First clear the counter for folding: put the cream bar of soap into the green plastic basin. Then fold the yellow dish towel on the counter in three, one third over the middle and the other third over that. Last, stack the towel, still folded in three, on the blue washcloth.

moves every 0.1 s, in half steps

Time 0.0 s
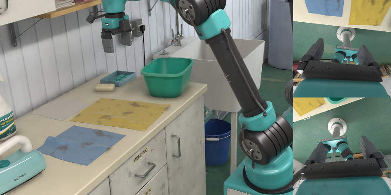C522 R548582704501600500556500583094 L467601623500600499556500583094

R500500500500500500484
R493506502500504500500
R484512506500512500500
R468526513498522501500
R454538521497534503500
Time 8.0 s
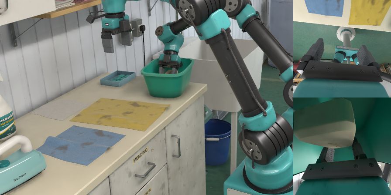C522 R512672734478582446592500462051 L467601623500600499556500583094

R500552500
R500536502
R500522502
R500512500
hold
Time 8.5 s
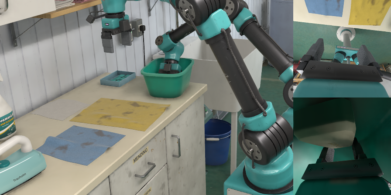C522 R512682734478582447592500462051 L467601623500600499556500583094

hold
hold
R500500500500500500521
hold
hold
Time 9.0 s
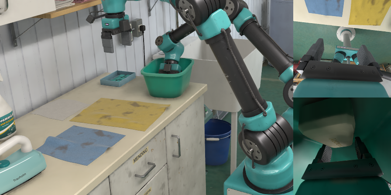C522 R512682734478582447592500462071 L467601623500600499556500583094

hold
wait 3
R500498500
R500488500 L500502500500498500500
R500472500 L502506500500496500500
R500452500 L505518503500488500500
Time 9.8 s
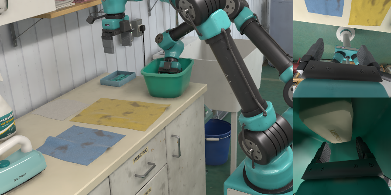C522 R512678734478582447592500462072 L467602623500600500553500585094

R500432498 L509536506500478500500
R500416492502500499500 L512556509502466500461
R498408481505500495500 L516574512502454500500
R497416462510500494483 L519586513502446500500
R494430441516500492500 L521596515502440500500
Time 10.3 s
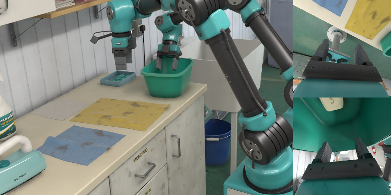C522 R512655728481586452592499461063 L471621626499600501516500599066

R491454420521500489500 L523596516504438501500
R489472403528500488500 L523600516504436499500
R489492394529500491500 L523600516505434497500
R488510398529498493500 L522598518505436495500
R488530408529498493500 L522598518505436495500
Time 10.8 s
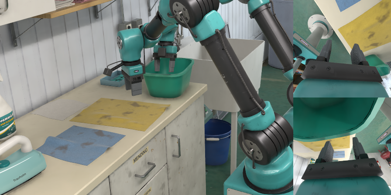C522 R509652701490597476593500462055 L477648631500600504456496590055

R491548428526500494500 L520592519505438495500
R494566447522502495500 L520588519506440493500
R496580464518504494500 L518588521506440491500
R497580479512506495500 L514578520506448493500
R498570485509504496500 L512566517505456495500
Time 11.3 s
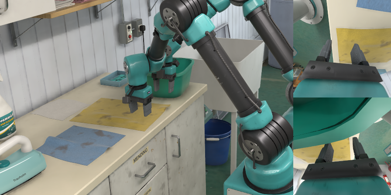C522 R507671690495600493591502459055 L482671636503600510416497555055

R499550489507502498500 L509548513505466495500
R499534494505502497500 L506534510503476497500
R500518498 L502518507502488499500
R500506500
R500502500
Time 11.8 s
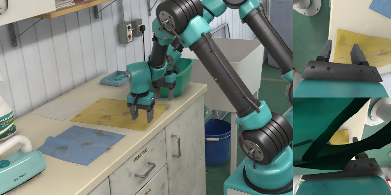C522 R507678689496600496591502459055 L483678638503599512409498541055

hold
hold
R500504500 L500506500
R500514498 L497516497498500500500
R500524498 L493524496
R501528496 L490526498
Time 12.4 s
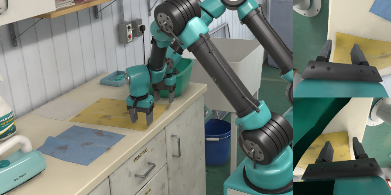C522 R507682689496600496591502459055 L482681637503599512409498541055

R500526498 L494526499
R498524500 L498524500
R498520500 L500518502
R500516498 L500514502
R500512500 L500510502
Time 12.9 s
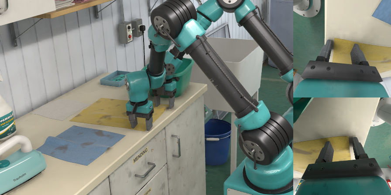C522 R507687688496600496591502459055 L482687637503599512409498541055

R500508500 L500508502
R500508500 L500510500
R500508500500500502500 L502508500
hold
hold
R500508500500500500460 L500508500500500498460
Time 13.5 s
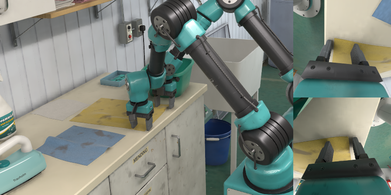C522 R507687688496600496591502459055 L482687638503599511409498541055

R498508500499500498460 L500508500500500498460
R498508501498500500460 L500508502500500498460
R500508500498500500490 L500508500499500498490
R502508500498500500490 L500508500499498498490
R500508500498500500490 L500508500500498498490
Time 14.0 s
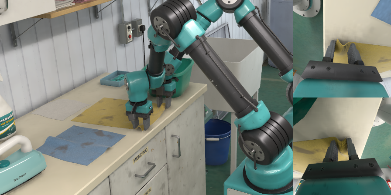C522 R507687688496600496591502459023 L481687638503599511409498541037

R500508500499500498490 L500508500500500498490
R500508498499502498490
R500506498498502500491 L500504500
R502502499498500500492 L500500500500500498490
R502494499498500500492 L502494500500500498490
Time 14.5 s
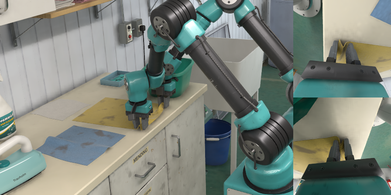C522 R506687688497600496591501459014 L481686638504599511409499541022

R500488498498500500493 L502488500500500498490
R500484500 L502484500500500500491
R500486500 L500486500500500500492
L500490500
L500496500500500500495
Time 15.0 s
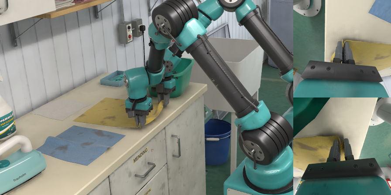C522 R506684688497600495591501459014 L481683638504599511409499541003

R500500500 L500500502
hold
L500500500
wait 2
R505500497 L505500497
R512500493 L512500495
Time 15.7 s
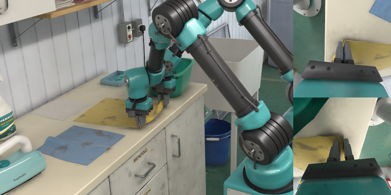C522 R507684688497600495591501459014 L482683638504599511409499541003

R523498489500500498500 L523500489
R530498487 L531500485
R535494484 L535496484499500498500
R537490482 L537490482
R530478487499500496500 L530478487499502496500
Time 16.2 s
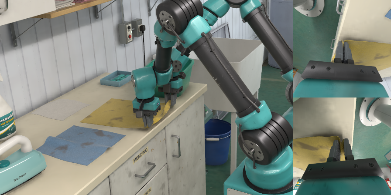C522 R515683684497600496591501459014 L490682634505599511409500541003

R516470492496500493500 L518470494498502493500
R498462501495500488500 L498464501494500490500
R479458509495500486500 L479458509493500486500
R461464517492500482500 L461462517492500482500
R449472524490500481500 L449472524492500482500
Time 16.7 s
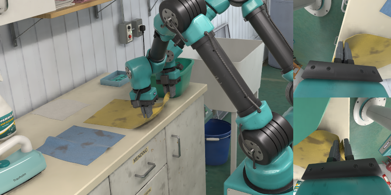C522 R513673685508599491590488459014 L488672635515599506410511541003

R442488527490500481500 L442490527490500481500
R442504525492500482500 L442504527490500481500
R442522527492500482500 L442522527492500482500
R447534524494500484500 L449534524494500484500
R454540521495500488500 L454540521495500488500
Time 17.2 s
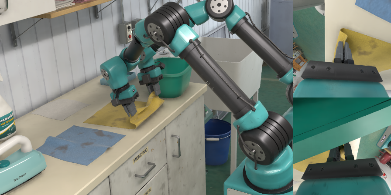C522 R497675692525595483587470460014 L472675642532595499413530539003

R460542519496500491500 L460540519496500491500
R469536515498500493500 L468536515496500493500
R477528509498500493500 L477528511497500495500
R484520508 L484520506499500496500
R488514505499500498500 L491514504
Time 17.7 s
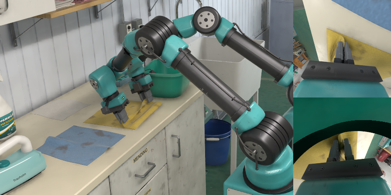C522 R489684696532593480584463461014 L464683646539592496416537538003

L495508503
hold
hold
hold
R498498501500500500510 L495500503500500502511
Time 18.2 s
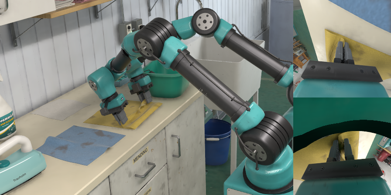C522 R488685696532593480584462462017 L463684646539592496416538538004

R493496504500500500512 L493498504500500502517
R490494506 L490494506
R488492505502500500503 L488490505500500500506
R484490506503500505500 L484488506501500502500
R479484509504500509504 L479486509504500507506
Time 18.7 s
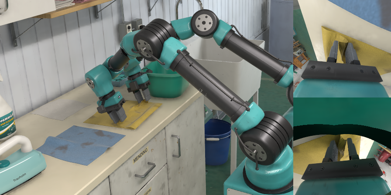C522 R485682698530594481585465461033 L460682648537593496415536539028

R474480512505500512500 L474480512507500514500
R470478513506500516522 L469476515508500518525
R463478518508500518500 L463478518508500518500
R455480522508500518500 L458482521508500516500
R439488528508500518500 L442488525508500518500
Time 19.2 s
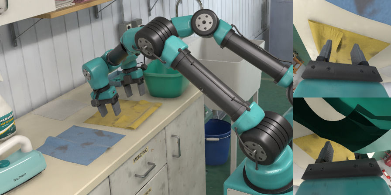C522 R475677703515598487589481459055 L450676653522597503411519541055

R427494536508500518500 L431494530508500518500
R418504541508500516500 L422504534508500518500
R417508543508500516500 L422508534508500516500
R432512535505500512500 L438510528505500512500
R453508523504500507500 L456508520504500509500
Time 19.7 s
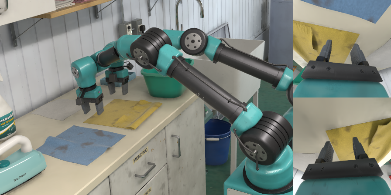C522 R455678713502600494591495459055 L431678661508599509409504542055

R474504512503500505500 L477504511
hold
hold
hold
R498506500 L498506501
R496518501 L495518503
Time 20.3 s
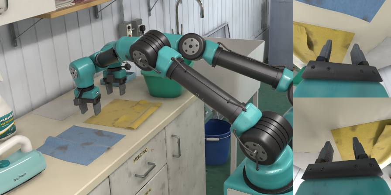C522 R452678714500600495591497459055 L429678662507599510409502541055

R495528503 L492526506500502500500
R493530502 L490530508
R495530503 L492530506
R498528501 L497524503
R500520500 L501520504
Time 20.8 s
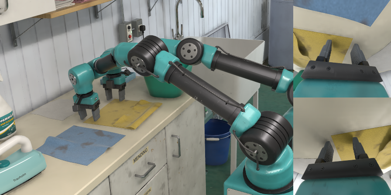C522 R451686715501600494591497459055 L427685663507599510409502542055

R500516500 L501518502
R500512500 L502512500
R500514500 L502512500
R500512500498500500500
hold
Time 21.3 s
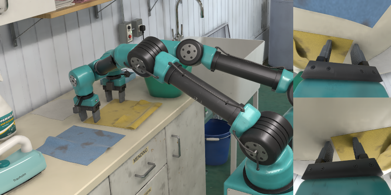C522 R451688714501600494591497459055 L427687663507599509409502542055

hold
R500512500500500502460 L502512500500500498460
R500512500500500502460 L502512500500500498460
R502514499500500502460 L504512501500500498460
R500514498500500502490 L504512499500500498490
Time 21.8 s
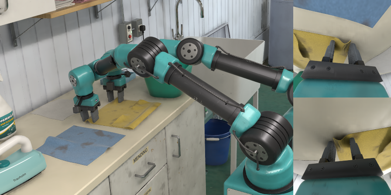C522 R452688714500600495591497458037 L427687663508599509409503542034

R498514500500500502490 L502512500502500499490
R500514500500500502490 L502512500502500500490
R500514498500500502490 L502512499502500500490
R500512500498500501490 L502512500502502500490
R498510500498500501490 L500510500500502500490
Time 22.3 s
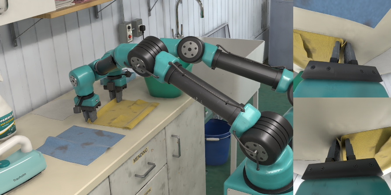C522 R452687714500600495591498458016 L428687663508599509410503542012

R498506500500500502492 L500506502500500500494
R498500500500500500493 L500498502502500499495
R500492500 L501492502
R500488500500500502495 L500486500
R500486498 L500484500
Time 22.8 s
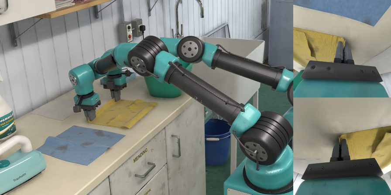C522 R452686714500600495591498458003 L428685663509599510410504543003

R499492498 L500492500
hold
hold
hold
R504490499 L502492499500500502500
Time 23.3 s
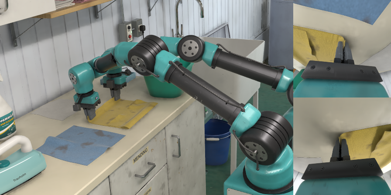C522 R452685714499600495591498458003 L428684663508599510410503543003

R507480498501500502500 L507480498501500504500
R512464495501500504500 L514464495503500505500
R519454490503500505500 L521454491502498507500
R530440487504500507500 L531444485504498509500
R540442481504500509500 L540444481503500511500
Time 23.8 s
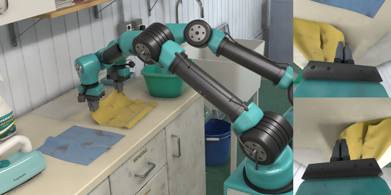C522 R457673711494600497591504458003 L434673661501599512409496542003

R551452478504500509500 L551454478503500511500
R560470474504500509500 L558470473506500510500
R563490470503500511500 L563490470506500510500
R563508470504500509500 L563508470504500509500
R560526474504500507500 L559528471502500507500
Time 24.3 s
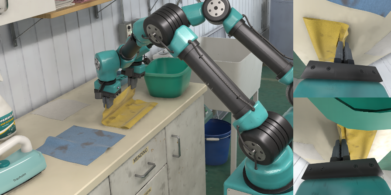C522 R474669704485599501590514458003 L450669653492598517410486542003

R555538477502500507500 L552538474502500507500
R546546479502500507500 L546544479502500507500
R542546481 L542546481503500505500
R535544484501500502500 L533542483503500503500
R528536486501500504500 L528536486501500502500
